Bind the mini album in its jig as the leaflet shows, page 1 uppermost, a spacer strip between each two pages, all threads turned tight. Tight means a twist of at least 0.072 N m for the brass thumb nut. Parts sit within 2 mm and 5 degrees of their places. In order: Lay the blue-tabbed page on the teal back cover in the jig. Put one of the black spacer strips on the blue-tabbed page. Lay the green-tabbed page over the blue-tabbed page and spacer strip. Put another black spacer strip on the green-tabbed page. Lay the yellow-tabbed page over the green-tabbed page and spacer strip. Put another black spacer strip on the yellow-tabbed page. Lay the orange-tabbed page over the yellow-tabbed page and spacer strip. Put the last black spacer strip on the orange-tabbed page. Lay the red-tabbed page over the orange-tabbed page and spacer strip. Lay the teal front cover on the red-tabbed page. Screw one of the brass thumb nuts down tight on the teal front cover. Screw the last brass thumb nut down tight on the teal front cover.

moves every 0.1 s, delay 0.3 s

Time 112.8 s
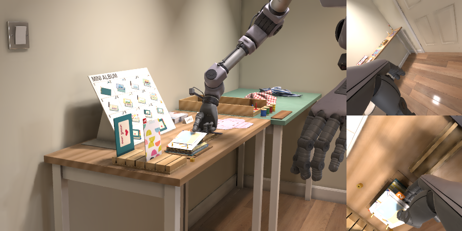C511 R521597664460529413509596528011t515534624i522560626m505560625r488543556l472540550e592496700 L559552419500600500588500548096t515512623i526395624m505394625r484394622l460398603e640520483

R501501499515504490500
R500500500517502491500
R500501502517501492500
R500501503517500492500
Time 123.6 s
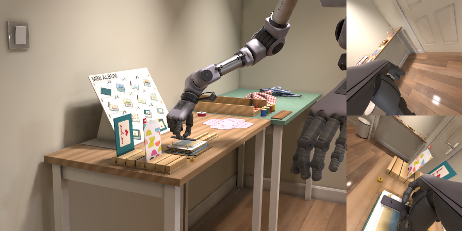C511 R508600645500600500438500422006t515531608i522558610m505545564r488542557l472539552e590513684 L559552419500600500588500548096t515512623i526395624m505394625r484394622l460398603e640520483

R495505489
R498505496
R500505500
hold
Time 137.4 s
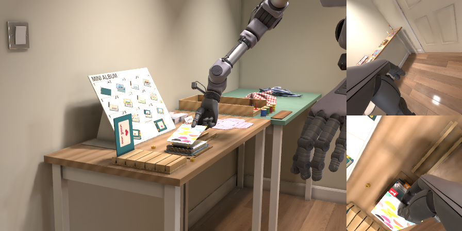C511 R520592664455529416504595531000t515540624i521553625m505552625r488542556l472539551e592489703 L559552419500600500588500548096t515512623i526395624m505394625r484394622l460398603e640520483

R501505499
R500506500
R500506500
R500504500
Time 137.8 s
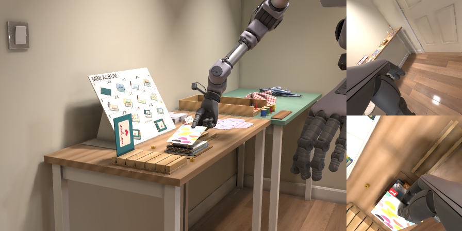C511 R520593664455529416505595531000t515540624i521553625m505552625r488542556l472539551e592490703 L559552419500600500588500548096t515512623i526395624m505394625r484394622l460398603e640520483

hold
hold
hold
R499501500
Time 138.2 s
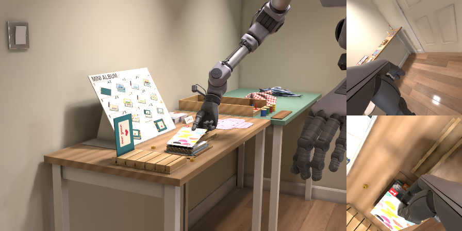C511 R520595664455529416504595531000t515540624i521553625m505552625r488542556l472539551e594493701 L559552419500600500588500548096t515512623i526395624m505394625r484394622l460398603e640520483

R499502500
R500503500501499501500
R501503500t500509497i500495498m500496498r500501499l500501500
R500502500t500503499i500498499m500499499r500501500
Rt500499500i500501500m500501500r500499500l500499500
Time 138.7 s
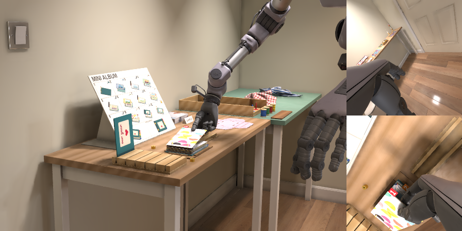C511 R520596664455530416504595531000t515540624i521553625m505552625r488542556l472539551e594494701 L559552419500600500588500548096t515512623i526395624m505394625r484394622l460398603e640520483

R500500500r500499501l500499500
Rt500499500i500501500m500501500
Rt500499500i500501500m500501500
Rt500497500i500503500m500503500
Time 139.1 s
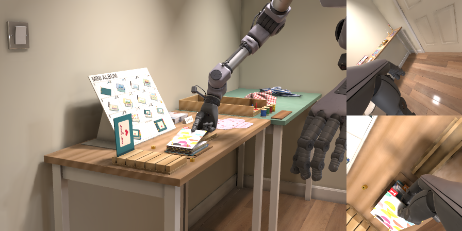C511 R520596664456530415503595532000t515539625i521554625m505553625r488542556l472539551e594495700 L559552419500600500588500548096t515512623i526395624m505394625r484394622l460398603e640520483

Rt500495500i501505500m500506500r500499502l500500502
Rm500506500r500499505l500499505
Rr500499505l500499506
Rr500499506
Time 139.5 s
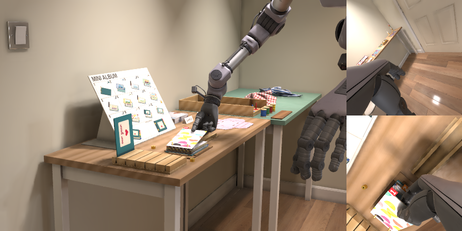C511 R520596664456530415503595532004t515537625i521557625m505555625r488542557l473539551e594495700 L559552419500600500588500548096t515512623i526395624m505394625r484394622l460398603e640520483

Rr500499505l500500504
R500500500500500498500
R500501500503501491500r500500502
R500501500508502485500
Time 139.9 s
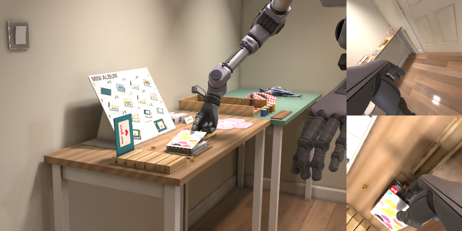C511 R520596664456530415503595532012t515533625i522560625m505560625r489540563l473538557e594495700 L559552419500600500588500548096t515512623i526395624m505394625r484394622l460398603e640520483

R500501500513502485500
R500500501516501489500
R500500502517501492500
R501501503517501492500
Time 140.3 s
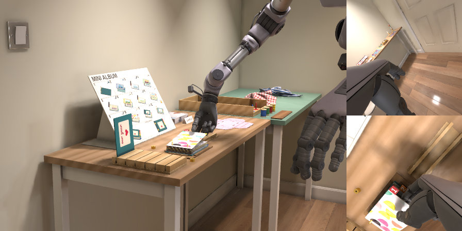C511 R520597664460543419518590539012t515533625i522560625m505560625r489540566l473538559e594495700 L559552419500600500588500548096t515512623i526395624m505394625r484394622l460398603e640520483

R502501504516501492500
R502501506516500492500
R503501507513500494500
R503500507510500496500
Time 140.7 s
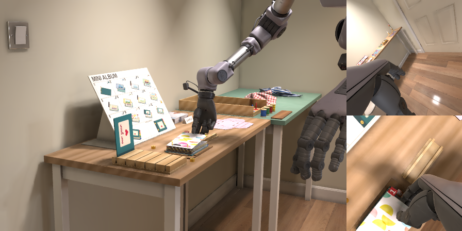C511 R521598666467566433530575559012t515533625i522560625m505560625r489540566l473538559e595498698 L559552419500600500588500548096t515512623i526395624m505394625r484394622l460398603e640520483

R503495506511500495500
R502489503514500493500t500499500i500502500m500502500
R500483500519500490500t500495500i500505500m500505500
R500480500523500488500t500492500i501508500m500508500
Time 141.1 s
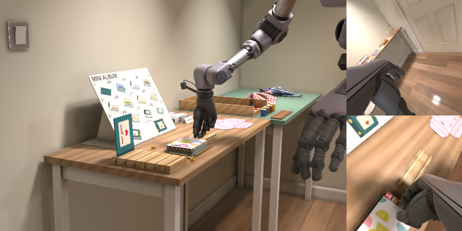C511 R522599670473580447535560572012t515533625i522560625m505560625r489540566l473538559e596503695 L559552419500600500588500548096t515512623i526395624m505394625r484394622l460398603e640520483

R500481500522500489500t500492500i501507500m500507500
R501485501518500491500
R501492501510500495500
R500497500504500498500
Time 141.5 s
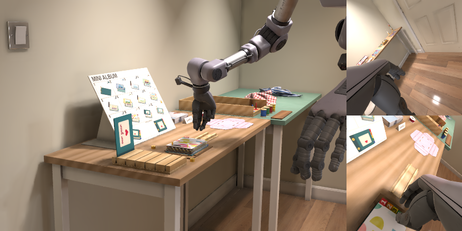C511 R523592671486595472542531585023t515528625i522566625m505566625r489540566l473538559e594510688 L559552419500600500588500548096t515512623i526395624m505394625r484394622l460398603e640520483

R500500500
hold
hold
hold
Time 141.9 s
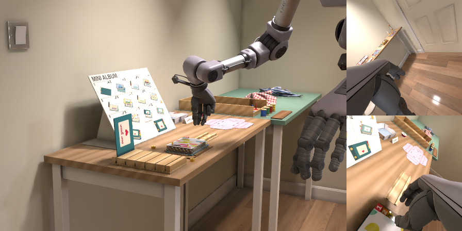C511 R524589672492598485544517588030t515524625i522569625m505569625r489540566l473538559e592517680 L559552419500600500588500548096t515512623i526395624m505394625r484394622l460398603e640520483

R494497496500496500500t500505500i500497500m500497500
R487494490499491501500t500506500i500495500m500495500
R475488481499483502500t500506500
R465483475500477503500t500505500i500495500m500495500
R459479470500473503500t500504500i500495500m500495500
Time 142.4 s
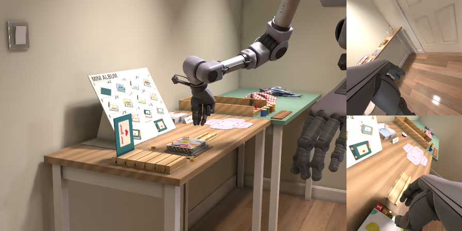C511 R523588671492598485542517589029t515525625i522569625m505569625r489540566l473538559e592517679 L559552419500600500588500548096t515512623i526395624m505394625r484394622l460398603e640520483

R457478468501471503500t500501500i500499500m500499500
R457478467502470503500t500505498i500498499m500498499r500500499
R458479467502471503500t500501500i500499500m500499500r500501500
R457478466503471503500t500503500m500498500r500501500
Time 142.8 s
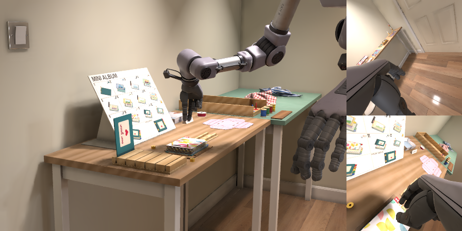C511 R510582661494598482512519597015t515532625i522562625m505562625r489540566l473538559e587522671 L559552419500600500588500548096t515512623i526395624m505394625r484394622l460398603e640520483

R458478467505471503500t501506499i500497500m500497499r500500499l500500499
R459479467506472503500t501512496i500494498m500494497r500500497l500500497
R458479467506472503500t500498500i500499500m500500501r500499500l500500501
R457481465506471503500
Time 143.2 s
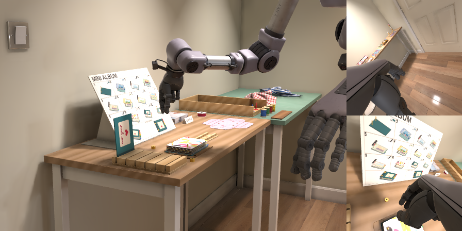C511 R491572647499599483469515594011t515534624i522561625m505560625r489541566l473538559e578527657 L559552419500600500588500548096t515512623i526395624m505394625r484394622l460398603e640520483

R458485465507471503500m500503502r500500502
R462495467506474501500
R467503472504478500500
R477506480502485500500
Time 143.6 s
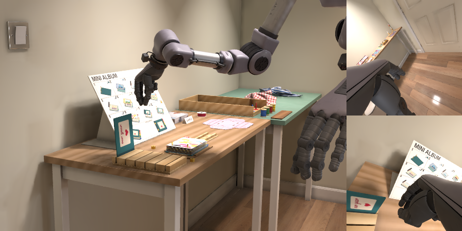C511 R473563633500600492433506574006t516538623i521558625m505559625r489540565l473538559e568527642 L559552419500600500588500548096t515512623i526395624m505394625r484394622l460398603e640520483

R487506488501490500500
R495505495
hold
hold
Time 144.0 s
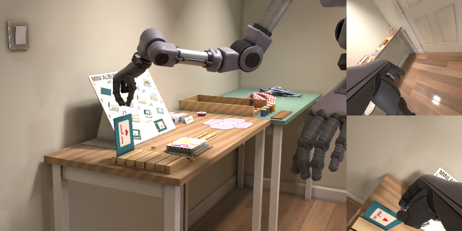C511 R459563622501600499413502549010t515534624i521559625m505559625r489540566l473538560e559523631 L559552419500600500588500548096t515512623i526395624m505394625r484394622l460398603e640520483

R500500500
R500501500
R500505500
R501511500
R502519499
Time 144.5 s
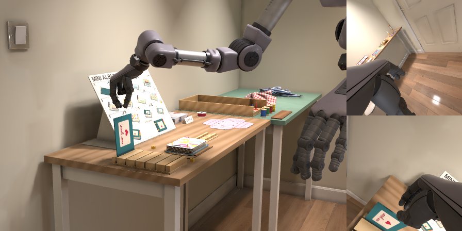C511 R458564620501600499411502546010t515534624i521559625m505559625r489540566l473538560e558523630 L559552419500600500588500548096t515512623i526395624m505394625r484394622l460398603e640520483

R502524499499500500500
R502524499
R501520499
R501513499
